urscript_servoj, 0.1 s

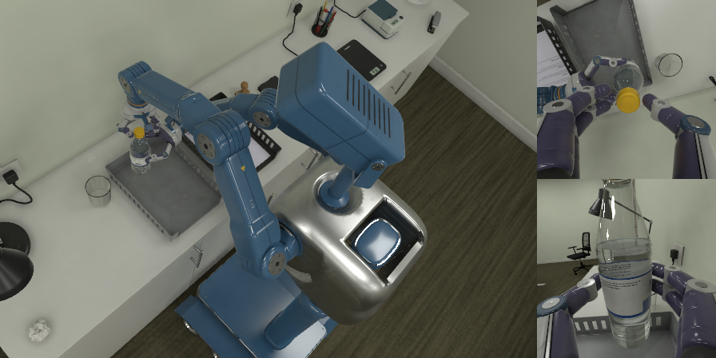R joints 94 -17 52 103 -80 -48, 622 168 207, -1 100 0, 100 1 -5, 53, tips 0 -36 145, 12 35 146, -12 35 146. L joints 142 -6 75 6 -66 -110, 619 175 334, -1 -2 -100, 36 93 -2, 40, tips 0 29 145, 12 -28 147, -12 -28 146. Torso joints 784. Camera -5 667 1501, 19 -49 -85, -71 -67 23
servoj([1.6408, -0.2987, 0.9111, 1.8037, -1.3931, -0.8343]) # right
rq_move(147) # right
set_thumb([0.000, -0.036, 0.145]) # right
set_index([0.012, 0.035, 0.146]) # right
set_middle([-0.012, 0.035, 0.146]) # right
servoj([2.4733, -0.1048, 1.3106, 0.1127, -1.1529, -1.9203]) # left
rq_move(175) # left
set_thumb([0.000, 0.029, 0.145]) # left
set_index([0.012, -0.028, 0.147]) # left
set_middle([-0.012, -0.028, 0.146]) # left
set_torso([0.784])

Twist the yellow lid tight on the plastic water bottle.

servoj([1.6460, -0.2991, 0.9175, 1.8059, -1.3940, -0.8469]) # right
rq_move(177) # right
set_thumb([0.000, -0.009, 0.137]) # right
set_index([0.012, 0.014, 0.141]) # right
set_middle([-0.012, 0.014, 0.141]) # right
servoj([2.4716, -0.1044, 1.3093, 0.1120, -1.1520, -1.9200]) # left
rq_move(179) # left
set_thumb([0.000, 0.026, 0.145]) # left
set_index([0.012, -0.025, 0.147]) # left
set_middle([-0.012, -0.025, 0.146]) # left
